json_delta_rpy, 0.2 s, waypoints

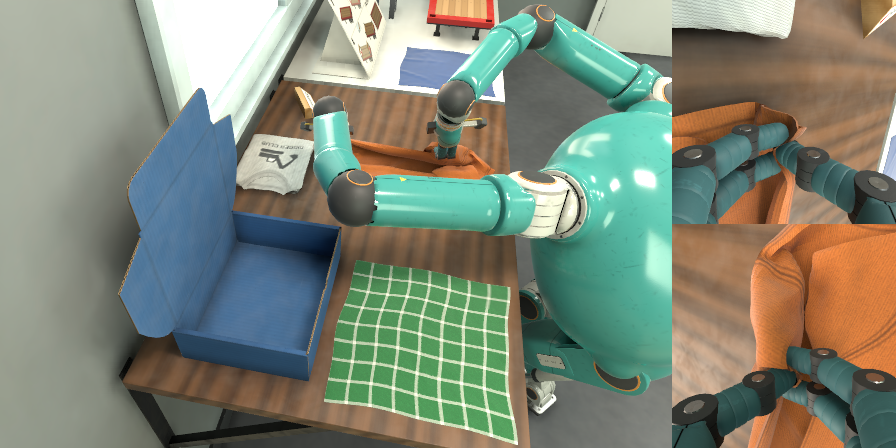R 409 95 90, 31 -39 -87, -74 48 -48, 0, tips 0 -1 140, 12 6 145, -12 4 144. L 621 236 52, 41 -49 -77, 49 -59 64, 0, tips 0 3 141, 12 -5 144, -12 -8 145. Base. Camera -168 923 825, 53 -45 -72, -64 -77 1

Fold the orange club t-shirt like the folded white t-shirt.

{"right": {"position": {"x": -19.2, "y": 23.2, "z": -25.4}, "rotation": {"roll": -7.7, "pitch": 0.4, "yaw": 8.0}, "thumb": {"thumb_x": 0.0, "thumb_y": 20.1, "thumb_z": -13.5}, "index": {"index_x": 0.0, "index_y": -21.3, "index_z": -11.6}, "middle": {"middle_x": 0.0, "middle_y": -19.3, "middle_z": -11.3}}, "left": {"position": {"x": -6.3, "y": 8.6, "z": -5.9}, "rotation": {"roll": -4.9, "pitch": -3.9, "yaw": 0.2}, "thumb": {"thumb_x": 0.0, "thumb_y": -20.5, "thumb_z": -13.4}, "index": {"index_x": 0.0, "index_y": 19.4, "index_z": -10.9}, "middle": {"middle_x": 0.0, "middle_y": 20.2, "middle_z": -10.7}}, "base": {"forward": 0.1, "left": 0.1, "turn_left": 0.0}}
